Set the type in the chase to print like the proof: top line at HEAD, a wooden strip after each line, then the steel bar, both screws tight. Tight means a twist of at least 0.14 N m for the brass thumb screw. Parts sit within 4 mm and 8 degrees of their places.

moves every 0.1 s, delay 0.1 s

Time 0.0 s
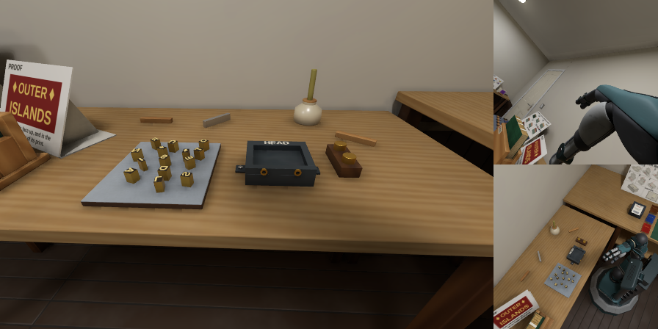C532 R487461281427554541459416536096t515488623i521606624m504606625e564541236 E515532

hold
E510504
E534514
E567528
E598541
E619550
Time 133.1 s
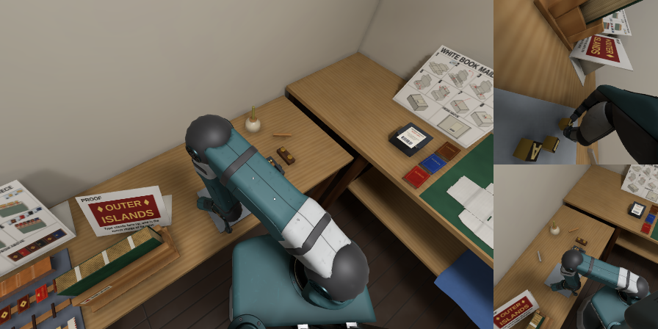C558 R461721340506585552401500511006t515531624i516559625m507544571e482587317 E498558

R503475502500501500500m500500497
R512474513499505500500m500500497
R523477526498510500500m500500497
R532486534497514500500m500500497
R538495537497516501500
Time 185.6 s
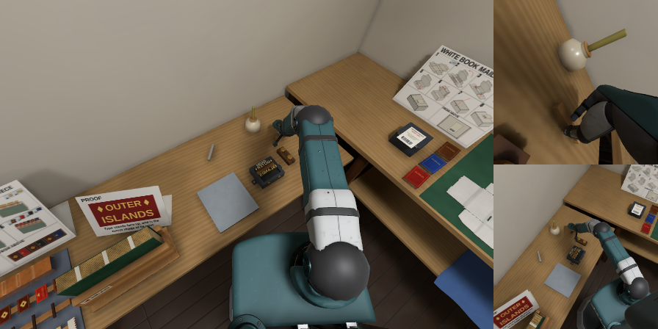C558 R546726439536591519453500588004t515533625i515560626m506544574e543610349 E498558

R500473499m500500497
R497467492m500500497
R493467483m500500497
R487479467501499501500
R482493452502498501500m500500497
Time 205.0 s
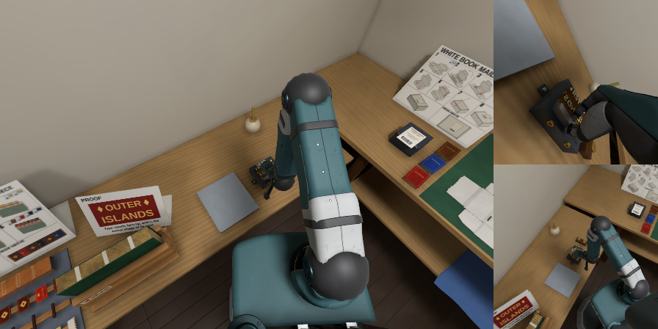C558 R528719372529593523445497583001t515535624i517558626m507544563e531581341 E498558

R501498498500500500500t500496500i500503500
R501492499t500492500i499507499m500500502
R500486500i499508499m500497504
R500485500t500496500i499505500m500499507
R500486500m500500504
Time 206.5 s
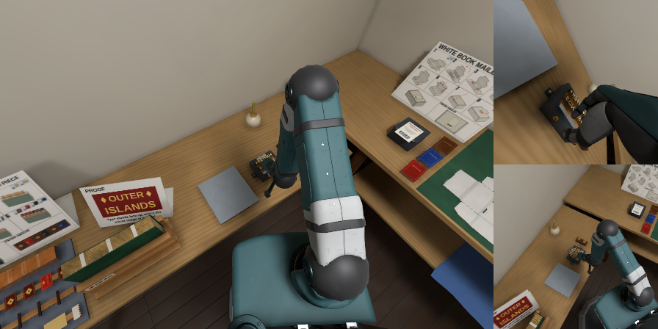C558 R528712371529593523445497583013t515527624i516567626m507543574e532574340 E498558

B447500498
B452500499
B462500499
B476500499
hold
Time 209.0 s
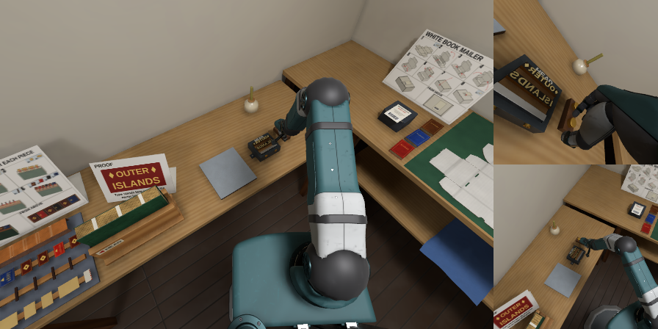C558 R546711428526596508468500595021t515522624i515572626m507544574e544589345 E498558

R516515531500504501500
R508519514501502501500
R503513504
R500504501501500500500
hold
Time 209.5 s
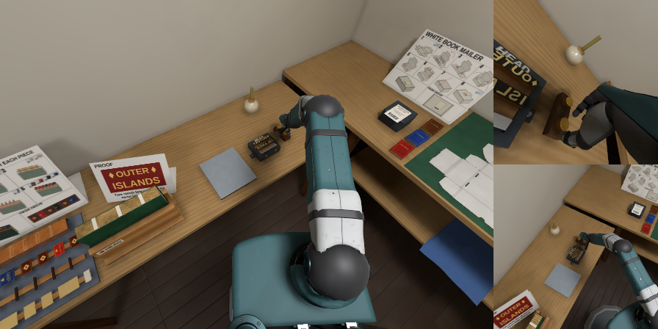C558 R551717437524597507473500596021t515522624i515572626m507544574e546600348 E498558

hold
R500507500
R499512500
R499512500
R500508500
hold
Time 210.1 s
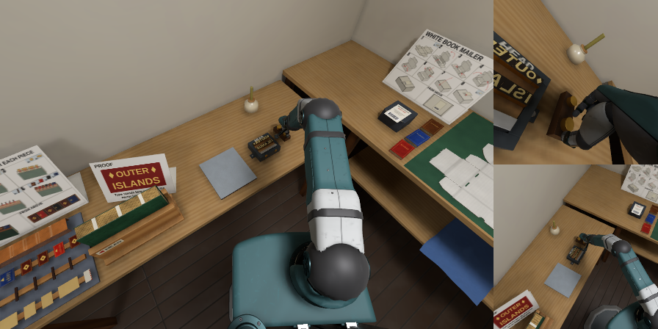C558 R550722437524597507472500596021t515522624i515572626m507544574e546604348 E498558

R500501499
hold
hold
Rt500505500i500494500
hold
Rt500505500i500494500
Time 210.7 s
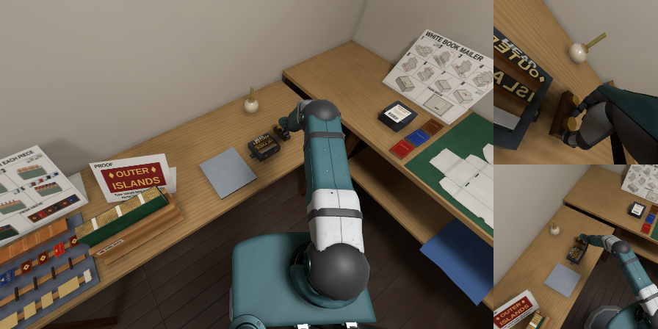C558 R550722437524597507472500596019t515523624i515571626m507544574e546604348 E498558

Rt500504500i500494500
Rt500504500i500496500
Rt500501500i500496499
Rt500505499i501493498m500500498
Rt501508498i502490497m500500497
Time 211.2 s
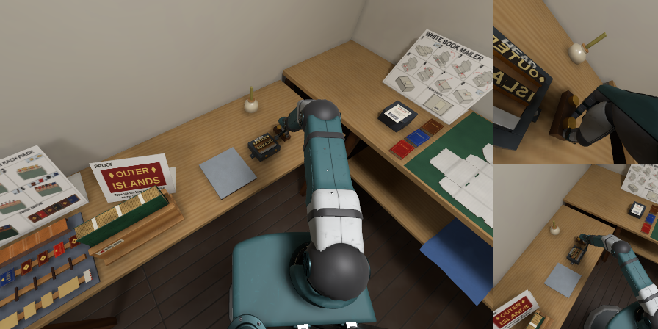C558 R550722437524597507472500596012t515528625i515565626m507544574e546604348 E498558

Rt501509497m500500497
Rt501510497i501490497m500500497
Ri501491498m500500497
Rm500500497
hold
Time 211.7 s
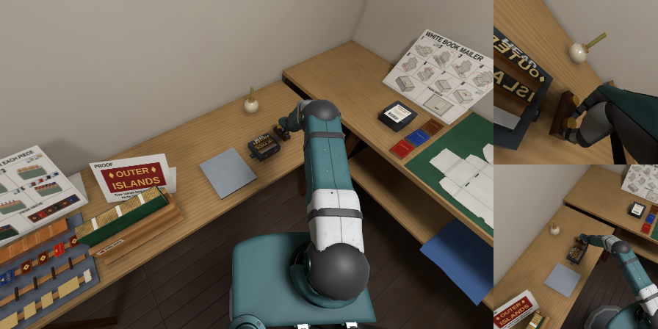C558 R550722437524597507472500596011t515528624i515564625m507544570e546604348 E498558

Rm500500497
hold
Rt501509498m500500497
hold
R500497500i501490497m500500497
R500494500
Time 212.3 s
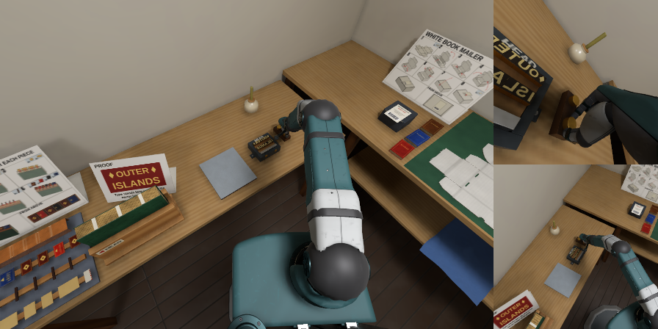C558 R550722437524597507472500596011t515528624i515564626m507544565e546604348 E498558

R500490500
R500487500
R500486500
R500485500
R500479498501502502500
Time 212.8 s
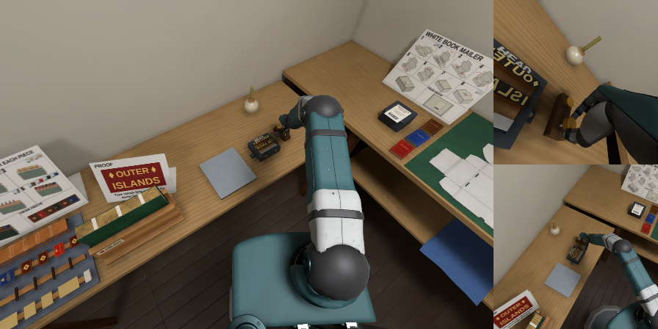C558 R550717437524597507472500596011t515528624i515563626m507544563e546600348 E498558

R500475494503507505500
R498480483509517514500
R497488472516526524500
R497495467519529529500
R497500465519528532500
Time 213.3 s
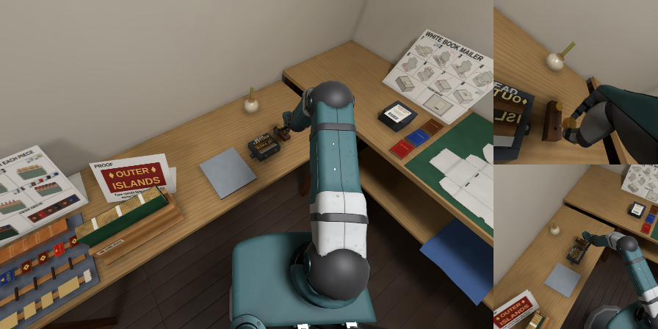C558 R549707430507598517498483598011t515528624i515563625m507544563e547587344 E498558

R497503465520526534500
R497504465520523536500
R496505465520520537500
R496507466520517538500
R497514468520514537500
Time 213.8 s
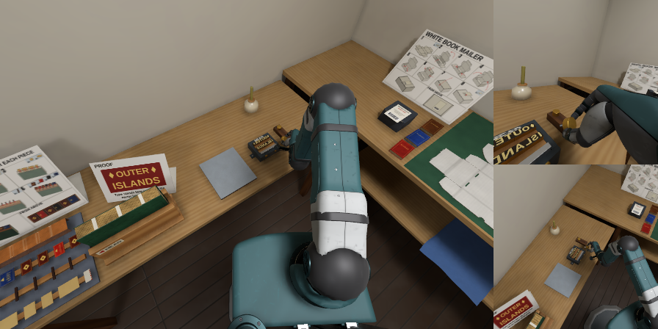C558 R545706413465574557558470575011t515528624i515563625m507544563e549591345 E498558

R497521471519511534500
R498530477514507527500
R498536485509503518500
R499533492505502509500
R500525497502501504500
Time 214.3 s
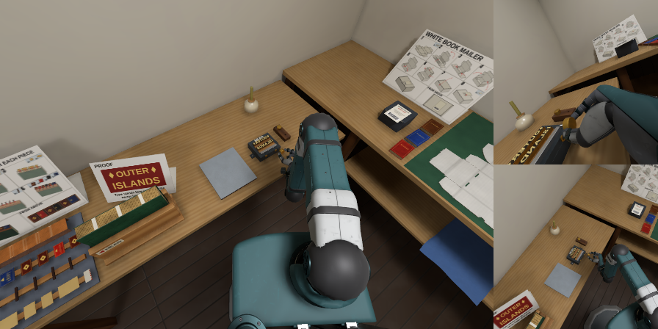C558 R543717400447529580582491557011t515528624i515563625m507544563e549619349 E498558

R499513502499500504500
R497504505496500506500
hold
R499500501
R500500500
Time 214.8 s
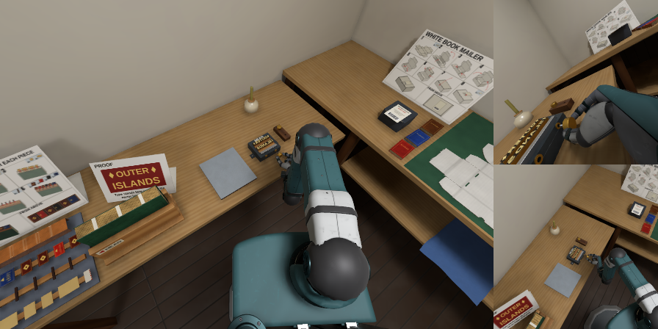C558 R542724401446526580583499556011t515528624i515563625m507544563e548626348 E498558

hold
hold
R500499501500500501500
R499499503499500501500
R499499503499500501500
R499499502499500502500
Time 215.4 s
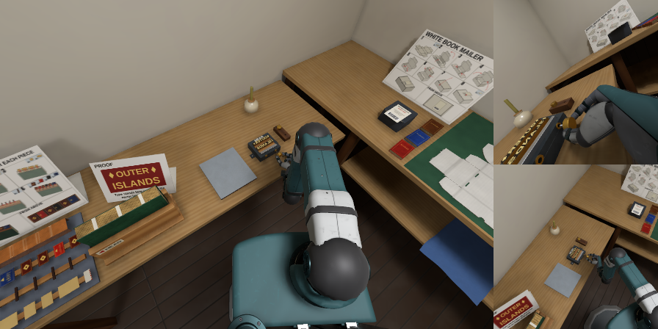C558 R542724402445526580583501556011t515528624i515563625m507544563e548625348 E498558

R499500502499500502500
R498500502499500502500
R498500502
R499500502499500501500
hold
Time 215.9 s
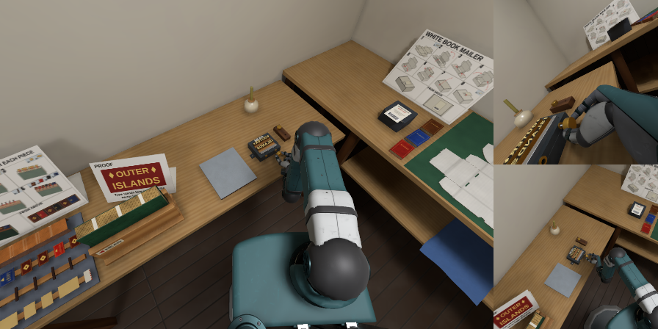C558 R541724403444525579582504556011t515528624i515563625m507544563e547624349 E498558

hold
R500500500
hold
Rt502512497i502490497m500501500
R499499502499500502500t502517495i503485495
R497499504498500503500
R497500505498500503500t502517495i502484495
R497500505498500503500
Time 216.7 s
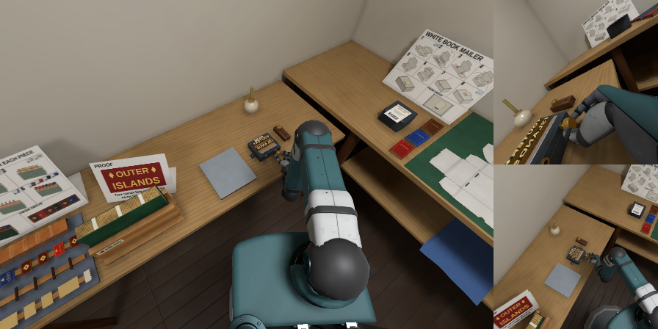C558 R540724404444525579582508556011t515528624i516563625m507545563e546623349 E498558

hold
hold
hold
Rt501511497i502490497m500500501
Rt500498500i500502500m500500502
Rt500495500i501505500m500500503
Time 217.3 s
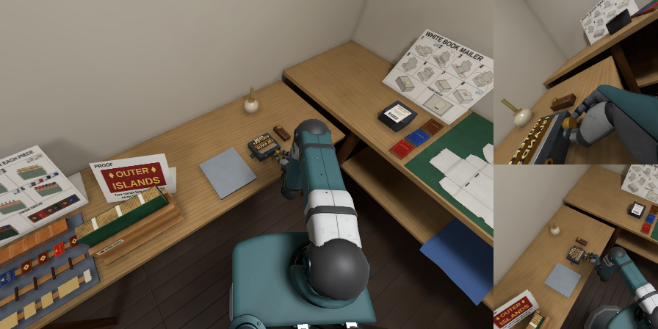C558 R540724405443525578582511556011t514528624i515564625m507545563e546622349 E498558

R499500501t495497500i505503500
Rt489501500i510499500m500500502
Rt486506500i513495500m500500502
Rt488507500i511493500
Rt497509500i504492499m500500502
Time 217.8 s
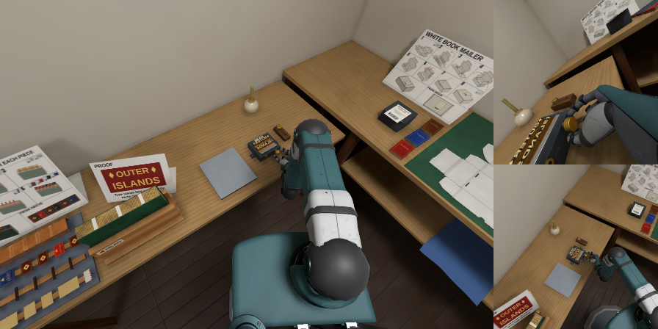C558 R539724405443525578582511556010t500529624i530563626m507545567e546622349 E498558

Rt505511499i496489497
Rt511514498i493486496
Rt513509499i494489497
Ri494490497
Ri493490496m500500501
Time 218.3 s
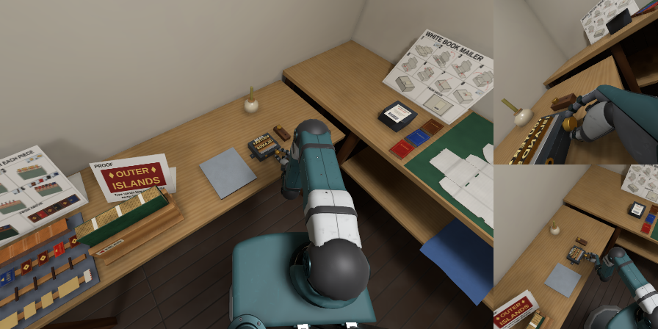C558 R540724405443525578582511556003t503534624i528558626m507545569e546622349 E498558

Rt511510498
Rt512511497i494489495
Rt513512496i494489495
Rt513513496i494488495
Ri495487495
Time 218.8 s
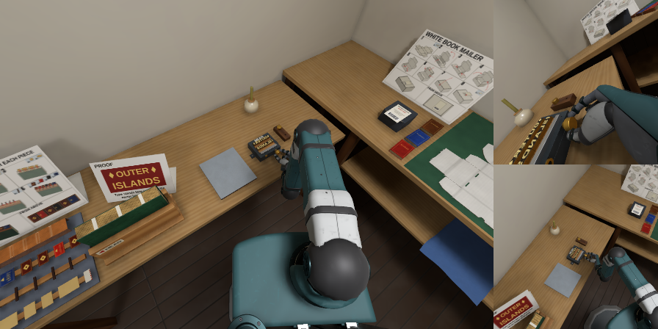C558 R539724405443525578582511556009t509530624i520563626m507545569e546622349 E498558

Rt510514496
Rt504499499i497500499
Rt503496500i499502500
Rt503495500i500503500
Rt499496500i503502500
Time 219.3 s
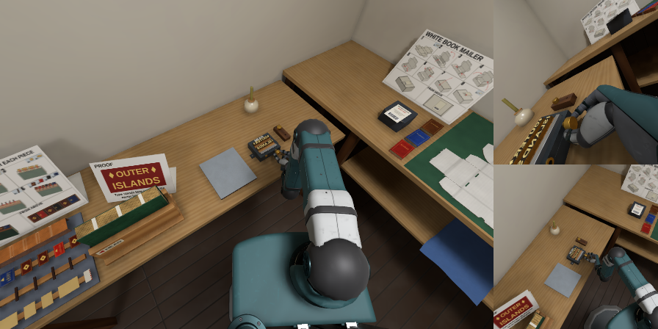C558 R539724405443525578582511556014t514527624i515566626m507545570e546622349 E498558

Rt492499500i508500500
Rt486504500i512496500
Rt486508500i512493500
Rt493509500i507492499
Rt502511499i499490498
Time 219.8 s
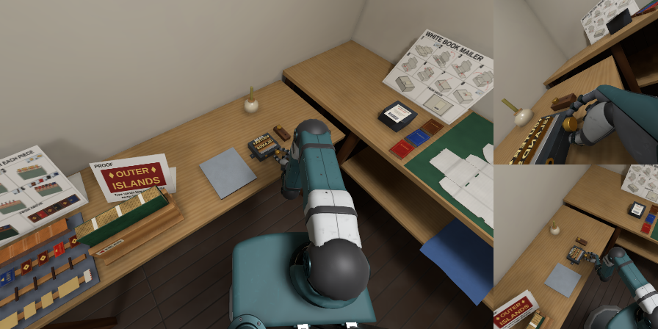C558 R539724405443525578582511556007t499531624i530561626m507545570e546622349 E498558

Rt510513498i494487496
Rt511513498i493487496
Rt512508500i494490497
Rt512508499
Rt513509498i494490496
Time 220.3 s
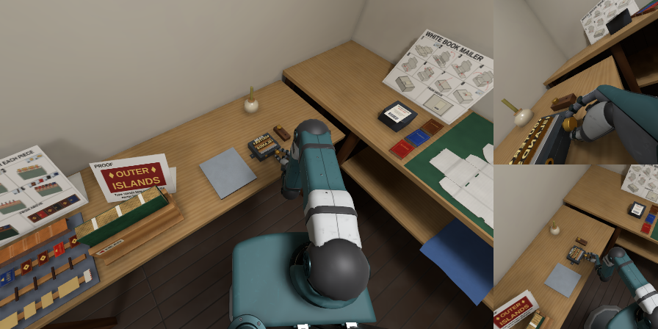C558 R540724405443525578582511556004t502533625i527558626m507545570e546622349 E498558

Rt512510497i494489495
Rt512511497i493489495
Rt512512496
Rt512513496i495487495
Rt511514496
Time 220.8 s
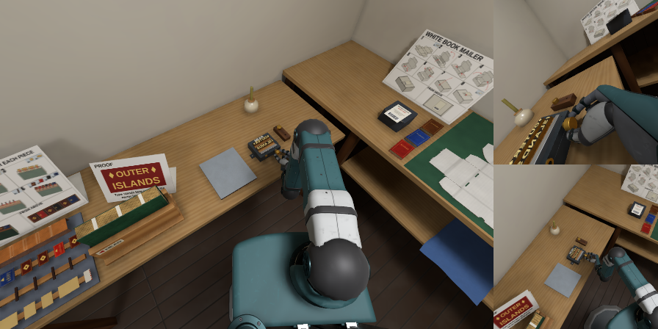C558 R539724405443525578582511556009t508530624i520563626m507545570e546622349 E498558

Rt510514496
Rt504497500i498501499
Rt503494500i499504499
Rt500495500i500503499
Rt494498500i505501500
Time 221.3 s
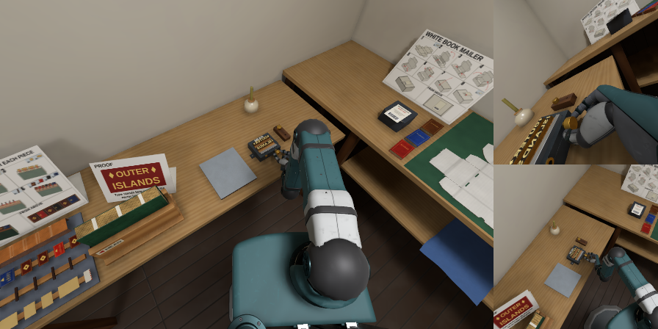C558 R539724405443525578582511556015t514526624i516567625m507545570e546622349 E498558

Rt488503500i511497500
Rt486506500i513494500
Rt490508500i509492500
Rt498509499i502491499
Rt507512499i496488497
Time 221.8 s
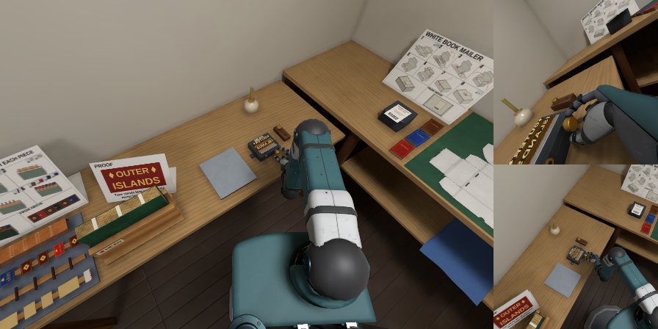C558 R539724405443525578582511556007t499531624i530561626m507545570e546622349 E498558

Rt511513498i493487496
Rt513509500i494490497
Rt512508499
Rt512509498i494490496
Rt512510497i493489495
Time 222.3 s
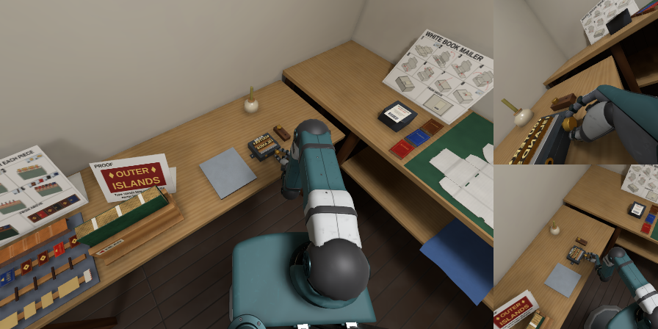C558 R540724405443525578582511556004t504533624i527559626m507545570e546622349 E498558

Rt512510497
Rt512512496i494488495
Rt512513496i495487495
Rt512514496i496487495
Ri498486495
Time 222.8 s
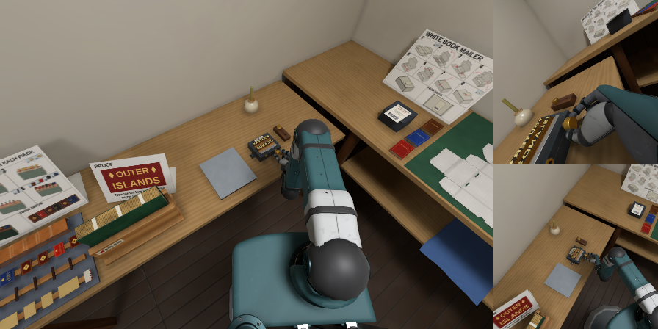C558 R539724405443525578582511556010t510530624i518564626m507545570e546622349 E498558

Rt504498500i497500499
Rt503495500i499503499
Rt501495500i500503500
Rt497497500i504502500
Rt490501500i509499500
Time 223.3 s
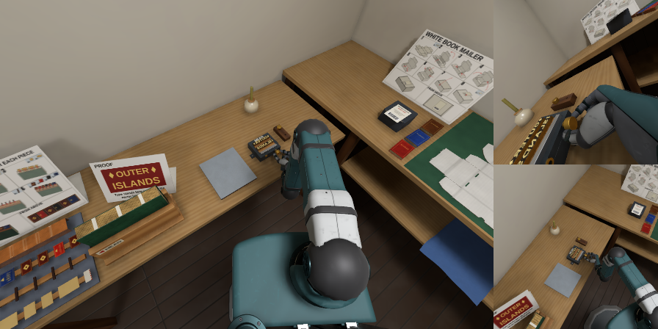C558 R539724405443525578582511556017t513525624i516568626m507545570e546622349 E498558

Rt486505500i513495500
Rt487507500i512493500
Rt495508500i505492500
Rt504511499i498489498
Rt510514498i493486496
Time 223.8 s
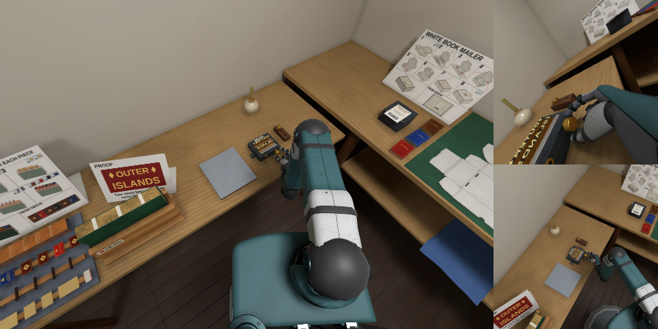C558 R539724405443525578582511556003t500533624i530558626m507545570e546622349 E498558

Rt513509499
Ri494490496
Rt512509499i494490496
Rt512510498i493490496
Rt512511497i493490495
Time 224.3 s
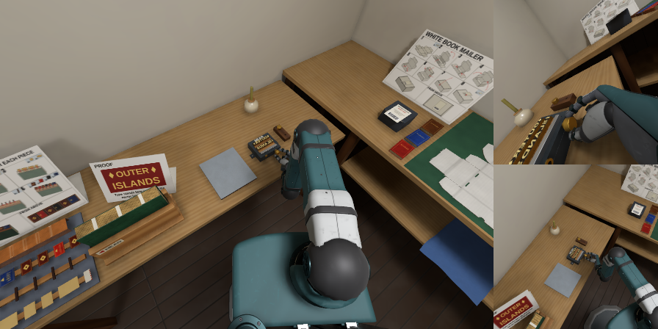C558 R540724405443525578582511556005t504532625i526560626m507545570e546622349 E498558

Rt513511496i494489495
Rt513512496i495488495
Rt512513496i495486495
hold
Rt505499500i496500499
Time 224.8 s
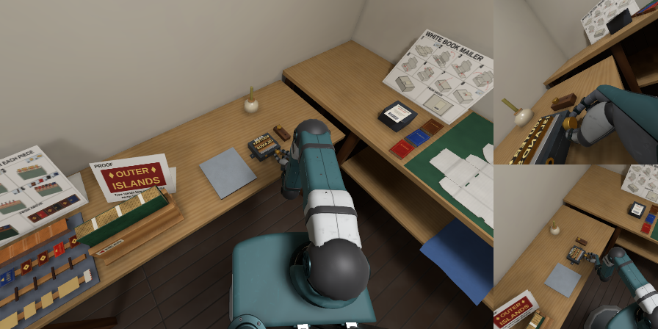C558 R539724405443525578582511556010t511530624i518564626m507545570e546622349 E498558

Rt503497500i498502499
Rt502495500i499503499
Rt499496500i502502500
Rt493499500i507500500
Rt487503500i512497500
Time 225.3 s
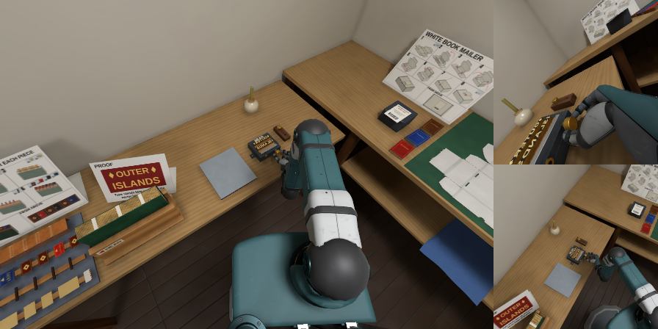C558 R539724405443525578582511556017t513524624i516567625m507545570e546622349 E498558

Rt486507500i513493500
Rt492508500i509493500
Rt501510500i501491499
Rt508513499i494488497
Rt511513498i492486496
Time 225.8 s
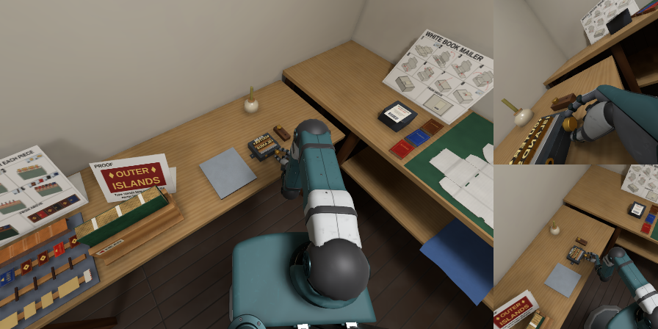C558 R539724405443525578582511556003t500534624i530558625m507545570e546622349 E498558

Rt512509499i494490497
Rt512509499
Rt512509498i494490496
Rt512510497i494490495
Ri494489495
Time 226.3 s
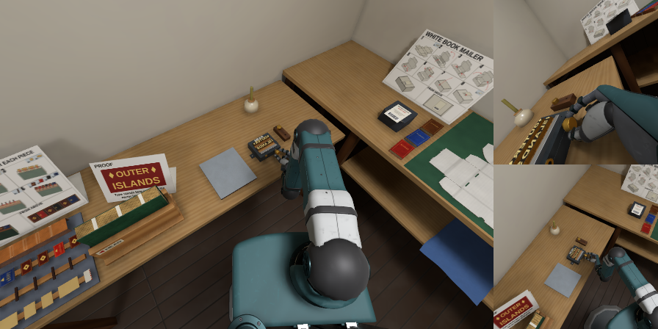C558 R540724405443525578582511556005t505532625i525560626m507545570e546622349 E498558

Rt511511496i494488495
Rt511512496
Ri496486495
Rt509514496
Rt503498500i498501499
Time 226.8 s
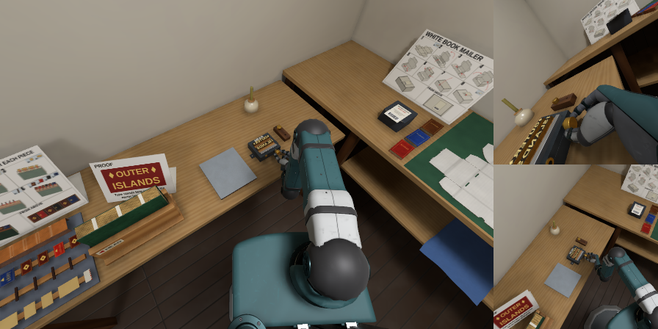C558 R539724405443525578582511556010t512530624i517564626m507545570e546622349 E498558

Rt501495500i499503499
R501500501t500494500i500503499
Rt495497500i505501500
Rt490501500i511498500
Rt486506500i514494500
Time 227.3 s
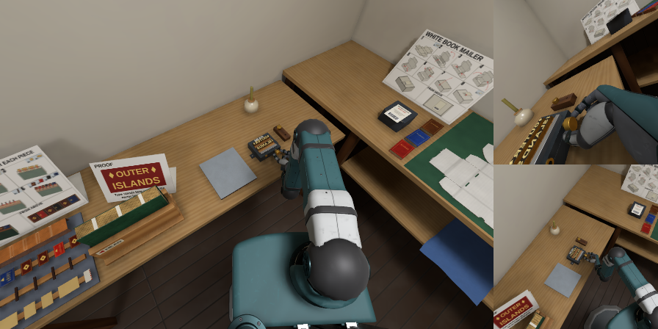C558 R539724406443525578582511556017t511524624i519568626m507545570e546622349 E498558

Rt488508500i511493500
Rt496509499i503492499
Rt506512499i496489498
Rt511513498i492486496
Rt513509500i494490497
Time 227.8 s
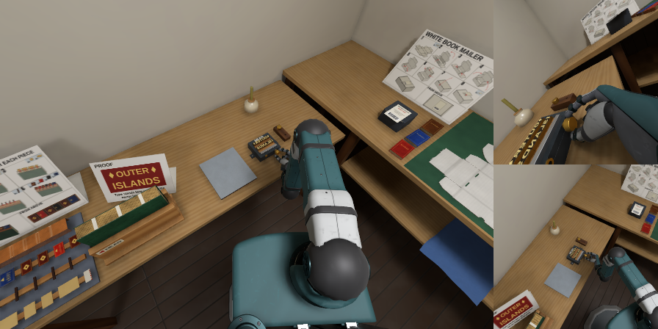C558 R539724405443525578582511556002t500534624i529557625m507545570e546622349 E498558

Rt512508499
Rt512509498i494490496
Rt512510497
Rt513511497i494489495
Rt513512497i494489495
